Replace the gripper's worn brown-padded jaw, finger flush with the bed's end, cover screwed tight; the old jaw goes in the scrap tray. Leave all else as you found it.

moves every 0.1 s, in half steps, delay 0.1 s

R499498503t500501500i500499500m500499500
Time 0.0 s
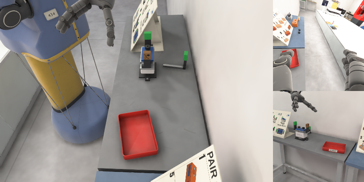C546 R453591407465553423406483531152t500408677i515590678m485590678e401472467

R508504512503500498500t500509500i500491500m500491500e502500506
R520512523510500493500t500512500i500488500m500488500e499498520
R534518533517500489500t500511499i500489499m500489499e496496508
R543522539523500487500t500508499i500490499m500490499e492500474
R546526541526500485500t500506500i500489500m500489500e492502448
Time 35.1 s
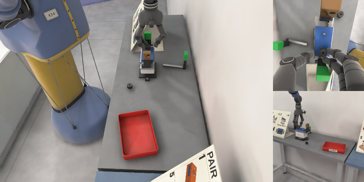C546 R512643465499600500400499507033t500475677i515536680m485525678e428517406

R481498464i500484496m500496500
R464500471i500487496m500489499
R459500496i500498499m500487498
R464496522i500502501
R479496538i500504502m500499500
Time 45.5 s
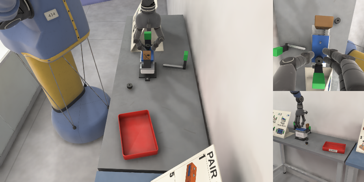C546 R507643459500600500400500507025t500475677i515521677m485526678e422517401

R481496537m500499500
R498498547i500502501m500501500
R515502545
R527502530t500508498
R538500503t500506498
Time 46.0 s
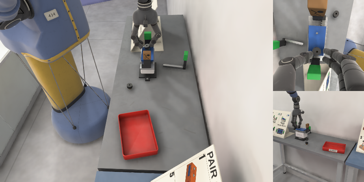C546 R506643468500600500400500507028t500473677i515524678m485524678e424516403

R543498481t500501500e517504511
R527498468
R507498464i500489498
R481500464i500486497
R468500473i500489497m500490498
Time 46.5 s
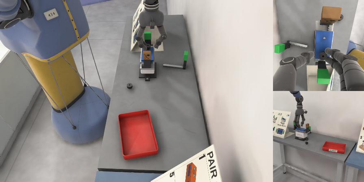C546 R511643462499600500400499507032t500475677i515527679m485533680e426517404

R477500501i500498499m500489498
R495498525i500502501m500495500
R503500529i500503501m500499500
R503500522m500501500
R501498512
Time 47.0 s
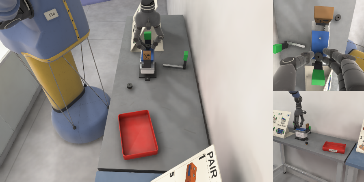C546 R508644463500600500400500507025t500475677i515523678m485522678e424517402

Ri500501500
Rm500501500
hold
Rt500505500i500496500m500496500
Ri500495500
Rt500506500i500495500m500495500
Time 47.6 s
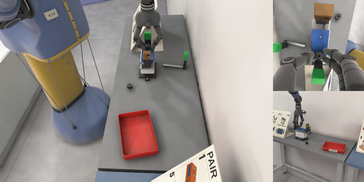C546 R508644464500600500400500507025t500476677i515523678m485523678e425517403

Rt500502500i500495500m500499500
Rt500500499i500495500m500501500
Rt500505498i500498499m500496499
Rt500510497i500496498m500493498
Rt500510497i500495498
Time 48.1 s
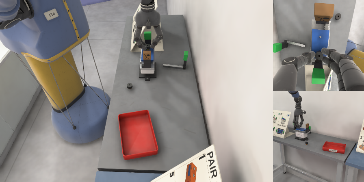C546 R508644464500600500400500507018t500479677i515518679m485521678e425517403

R499498503500498500500i500494498
R499498503500484500500m500493498
R501498504500470500500
R501496504500466500500e499488513
R499494503500464500500t500509497i500494498m500492498
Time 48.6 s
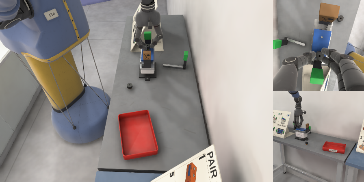C546 R508644464500600500400500495016t500481676i515518678m485520678e425516403

R498490504500468500500t500510496i500493497m500491497
R498486504500474500500t500511496i500492497m500490497
R499482503500484500500
R499480503t500509497i500494498m500491497
R499486503t500508497i500495498m500493497
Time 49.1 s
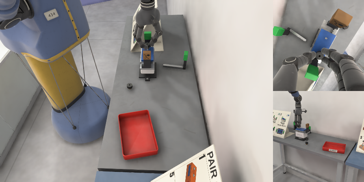C546 R508641464500600500405500469015t500481676i515518678m485520678e423512406

hold
hold
R518496502500502500500m500493498
R539496501499506498500
R562506502498510501500
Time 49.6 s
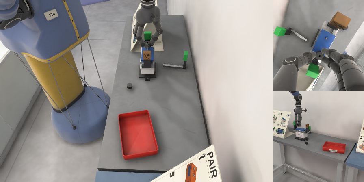C546 R510639464500600500405500469016t500481676i515518678m485520678e423512407

R581520506498512501500
R588540514499514498500m500492497e570542540
R583556524499518498500e571552539
R565570541499522498500t500509497i500493498m500491497e574566535
R550582553499526498500t500511496m500490497e570572530
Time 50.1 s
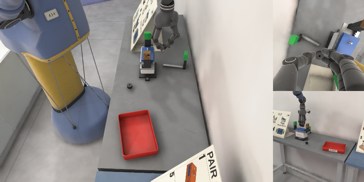C546 R530648467499600500402499482015t500481676i515518678m485520678e439521417

R538580554498526497500i500492497
R530570549498524497500
R520552534501518497500
R512538518501512497500
R506526508
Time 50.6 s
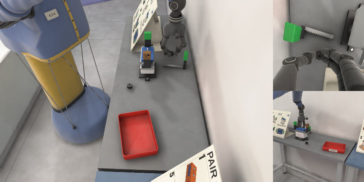C546 R541668479499600500400499504015t500481676i515518677m485520678e455538425

R501520504499502498500t500507498i500495499m500493498
R498510501
hold
Rt500509497i500495498
Rm500492498
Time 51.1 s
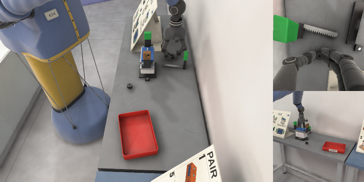C546 R542673480500600499400500507016t500481677i515518678m485520678e457541425

Rt500507497m500494498
Rt500502499i500498499m500498499
R499496503t500499500i500501500m500501500
Rt500498500i500502500m500502500
Rt500497500i500504500m500503500
Rt500496500i500505500m500504500
R498494501t500488500i500512500m500512500
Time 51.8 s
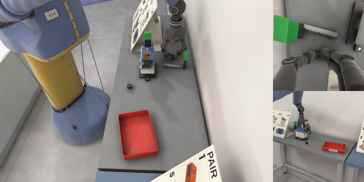C546 R542672480500600499400500507021t500478677i515520678m485522678e456541425

R498484501t500481500i500519500m500519500
R498472501t500483499i500517500
R498464501m500509500
R496458498t500496500
R492444484e478466495
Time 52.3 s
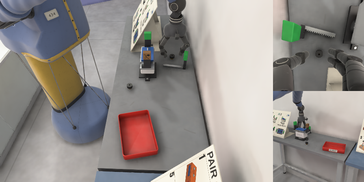C546 R542667479500600499400500507060t500458676i515540678m485541678e455538425

R486430468
R476416453
R464412442
R450424442
R435438445e434458450
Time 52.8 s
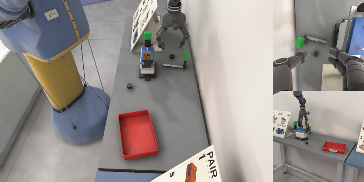C546 R536648469501600499400501507063t500456677i515542678m485542678e443525419

R416460457e431466447
R404478470e432476444
R407496483
R423508493
R451520499
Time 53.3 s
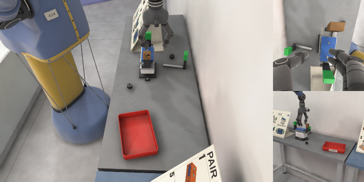C546 R514639457501600500400501507063t500456677i515542678m485542678e424516403

R475526502
R491526504
R498524504
R499520503
R499518503
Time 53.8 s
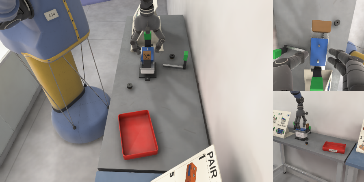C546 R507646457500600500400500507063t500456677i515542678m485542678e422519398

R499510503
hold
hold
Rt500504500i500496500m500496500
Rt500505500i500495500m500495500
Rt500505500m500495500
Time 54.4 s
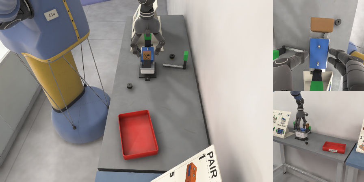C546 R507648457500600500400500507061t500457677i515541678m485541678e423521398

Rt500505500i500495500m500495500
Rt500503499i500498500m500498500
Rt500510498i500493499m500493499
Rt500516495i500488497m500488497
Rt500518495i500486497m500486497
Rt500518496i500485497m500485497
R499496503t500517496
R499496503t500512498i500489498m500488498
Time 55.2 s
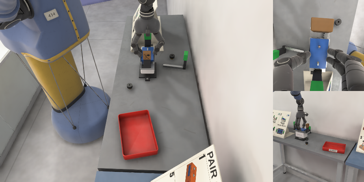C546 R507648457500600500400500507050t500464676i515536678m485537678e423521398

R499498503i500493499m500492499
R501494502
R501486502t500506499i500495499m500494499e495490503
R499476503i500494499
R499468506t500506498i500493498m500493498
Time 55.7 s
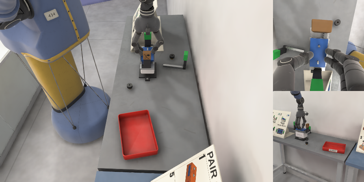C546 R507646457500600500400500507034t500474675i515530677m485530677e422519398

R498470504t500507499i500492499m500492499
R499482503t500494503i500504502m500503502
Rt500497503i500500502m500500502
Rt500499503i500499502m500499502
R499498503t500503501
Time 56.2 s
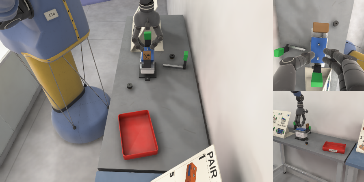C546 R507641457500600500400500507026t500476676i515525677m485524677e420516399

Rt500504500i500496500m500496500
Rt500505500i500495500m500495500
Rt500505500i500495500m500495500
Rt500494500i500504500m500504500
Rt500484500i500514500m500515500
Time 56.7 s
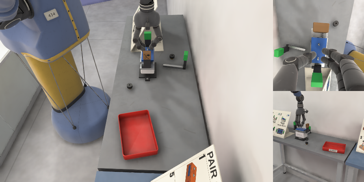C546 R507641457500600500400500507015t500482677i515519678m485519678e420516399

Rt500476500i500522500m500523500
Rt500481500i500518500m500519500
R499496503i500511500
hold
Rt500499500
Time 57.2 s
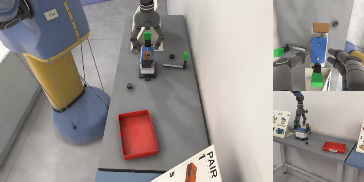C546 R507640457500600500400500507060t500457677i515540678m485541678e420516399

hold
R499500503
R499510503
R498520501
R500526500
R501526502
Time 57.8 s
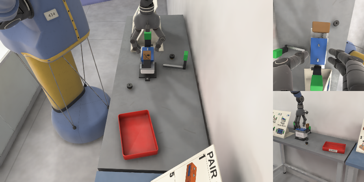C546 R507644457500600500400500507063t500456677i515542678m485542678e421518399

R499522503
R499516503
hold
hold
hold
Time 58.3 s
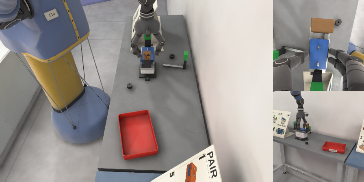C546 R507649456500600500400500507063t500456677i515542678m485542678e423521398

hold
Rt500504500i500496500m500496500
Rt500505500i500495500m500495500
Rt500505500i500495500m500495500
Rt500505500i500495500m500495500
Rt500503499i500498499m500498499
Rt500510498i500493499m500493499
Rt500516496i500488497m500488497
Rt500518495i500486497m500486497
Rt500519495i500485497m500485497
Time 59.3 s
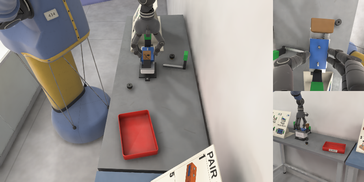C546 R507649457500600500400500507052t500463676i515537678m485537678e423521398

R498496504
R498494504
R499490503
R499486503
R501484502
R504478502t500510497i500488497m500488497
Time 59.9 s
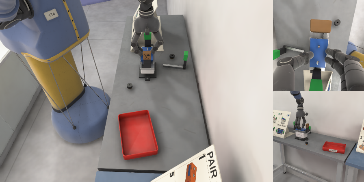C546 R506646457500600500400500507034t500473674i515530677m485530677e422520398

R501472504t500511497
R499470503
R499478503e492490503
Re496496501
R499498503500500500500
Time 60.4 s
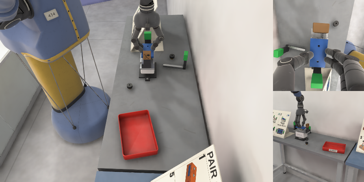C546 R507641457500600500400500507034t500473675i515530677m485530677e421517399

hold
R501496502
R506488501
R516482502
R536486500
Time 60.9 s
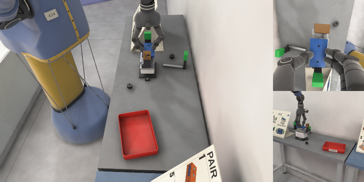C546 R508640456500600500400500507034t500472675i515529677m485529677e420517399

R559494495
R578512484e547520527
R583530474e553530525
R577546464e550542515
R562560456e544550505
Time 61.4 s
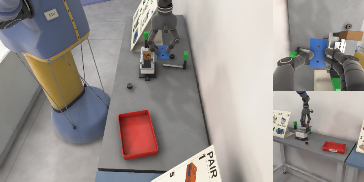C546 R527644452499600500400499507034t500472675i515529677m485529677e430520406

R549570451e537554495
R539574450e532558486
R529570457e527554487
R524564467e525550491
R515548483e519540492
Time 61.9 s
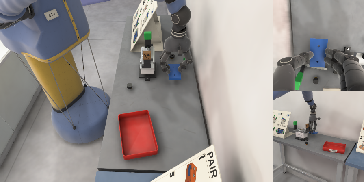C546 R538662439499600500400499507034t500472675i515529677m485529677e440534405

R506536494e513530494
R501522502e509520496
R499516503e508518497
R499508503e506512498
R499502503e504508499
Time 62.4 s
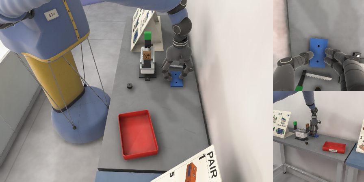C546 R540672437500600500400500507034t500472675i515529677m485529677e444540404

Re503506501
hold
Ri500490498
Rt500505498i500495499m500495499
Rt500494500i500505500m500505500
R499498503t500486501i500511501m500511501
Rt500485502i500513501m500513501
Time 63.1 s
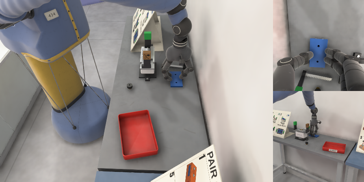C546 R540672437500600500400500507035t500472675i515529677m485529677e444540404

R499496503i500508501m500509501
R499492503m500503500
R499482503t500499500
R499474503
R498470504501492497500
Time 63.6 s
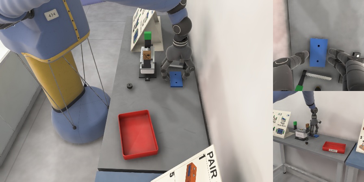C546 R540671437500600500400500507061t500457677i515541678m485541678e443540404

R494466502500482493500
R491456497498470489500
R487448494497460485500
R481442493495456482500e443448480
R476436489492452481500
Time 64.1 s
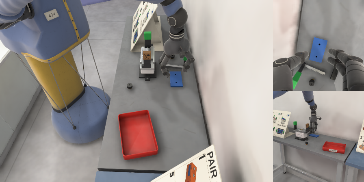C546 R539661436508600499401508485061t500457677i515541678m485541678e435531401

R472432490491452482500
R467432490489452483500
R463432491488452482500
R460432493486452483500
R452436496483452482500e416452481
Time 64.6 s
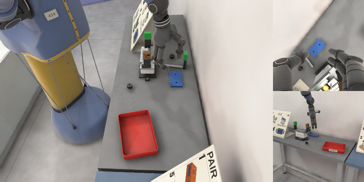C546 R531643432527596498421520442061t500457677i515541678m485541678e414515395

R448440501482454483500e415460480
R444444506482454483500e417488459
R440454511480454484500e417500452
R436466516477456484500e423494467
R439480524476458485500e433490479
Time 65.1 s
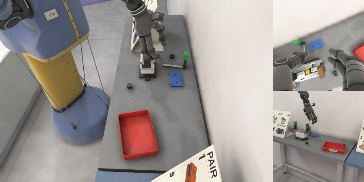C546 R517627432544590497459517410061t500457677i515541678m485541678e390506387

R448496527478464486500e450496483
R459512522481470489500
R476518514486480493500
R488516508492486496500
R496510505496494498500
